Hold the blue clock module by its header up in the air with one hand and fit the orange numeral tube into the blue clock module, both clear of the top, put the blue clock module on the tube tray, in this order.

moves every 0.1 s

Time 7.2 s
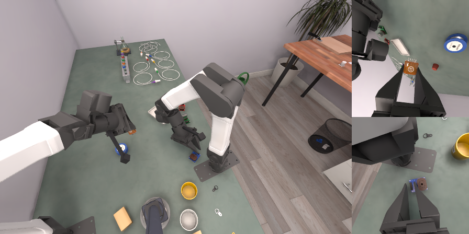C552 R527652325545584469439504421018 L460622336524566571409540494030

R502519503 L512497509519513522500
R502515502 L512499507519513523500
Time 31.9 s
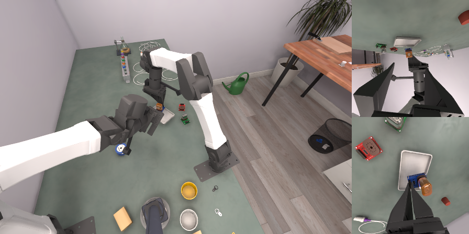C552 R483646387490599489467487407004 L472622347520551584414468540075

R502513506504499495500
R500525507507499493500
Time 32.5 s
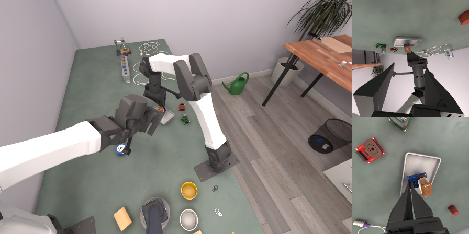C552 R483653387496600494468493406004 L472622347520551584414468540075

R499525497500500497500
R501521497
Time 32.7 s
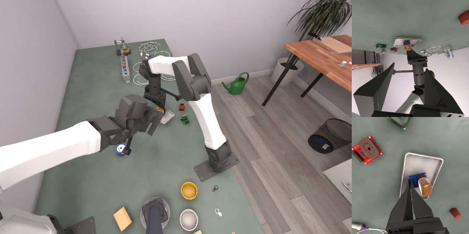C552 R483655387496600495468494406004 L472622347520551584414468540075

R502517497499500497500
hold
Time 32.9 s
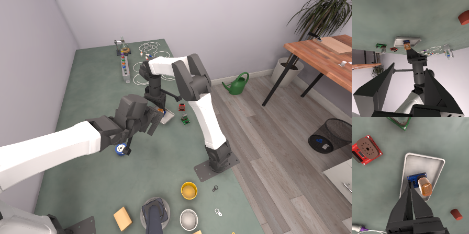C552 R483656387496600495468494405004 L472622347520551584414468540075

hold
hold
R501505499499500499510
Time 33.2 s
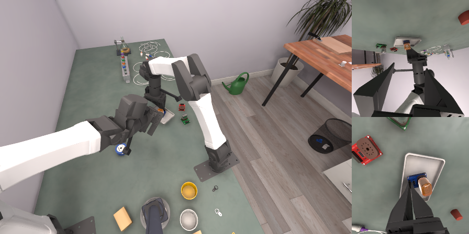C552 R483656387496600495468494405004 L472622347520551584414468540075

R500498500500500500507
R503484498499500499500
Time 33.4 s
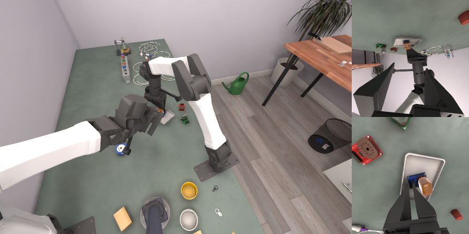C552 R483656387496600495468494405011 L472622347520551584414468540075

R505469495
R506457496499499498500
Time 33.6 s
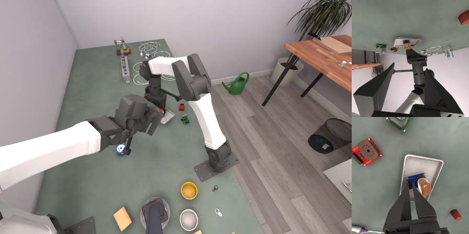C552 R484654387497600493468493406011 L472622347520551584414468540075

R505447500
R505441506503499501500
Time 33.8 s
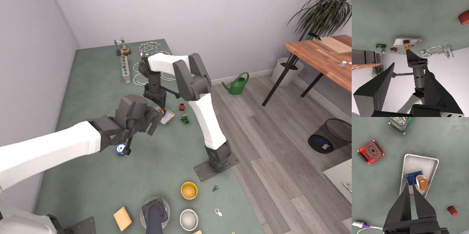C552 R484649387497600493468493406011 L472622347520551584414468540075

R506440510505499503540
R506442513507499504540
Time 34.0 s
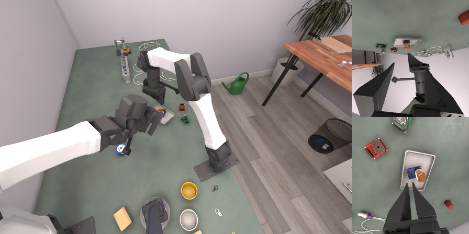C552 R483643388496600495468494405021 L472622347520551584414468540075

R507446514509499505540
R507456513508500505540
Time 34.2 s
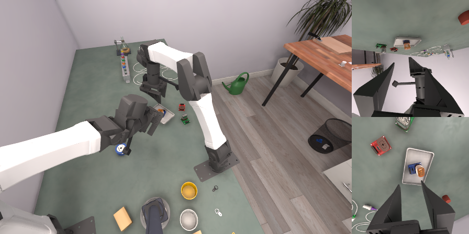C552 R483637390494600498468496405061 L472622347520551584414468540075

R507467510507500504524
hold
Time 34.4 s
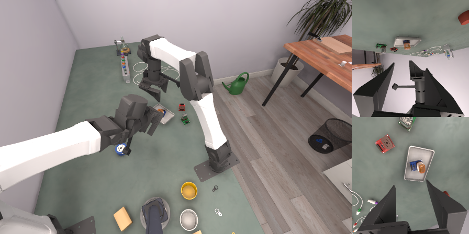C552 R484634391492600500468497405075 L472622347520551584414468540075

hold
hold
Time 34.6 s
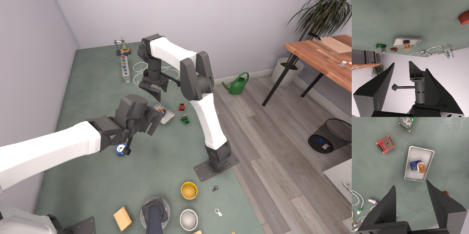C552 R484633391492600500468497405075 L472622347520551584415468540075

hold
hold
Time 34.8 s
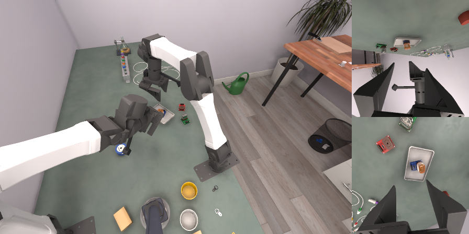C552 R484633391492600500468497405075 L472622347520551584415468540075

hold
hold
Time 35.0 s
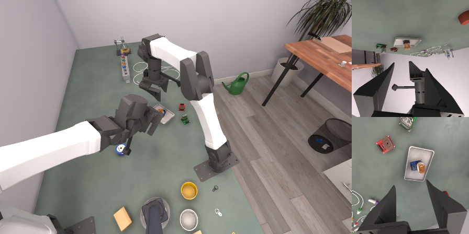C552 R484633391492600500468497405075 L472622347520551584415468540075

hold
hold
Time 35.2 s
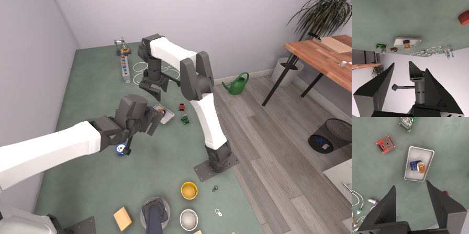C552 R484633391492600500468497405075 L472622347520551584415468540075

done
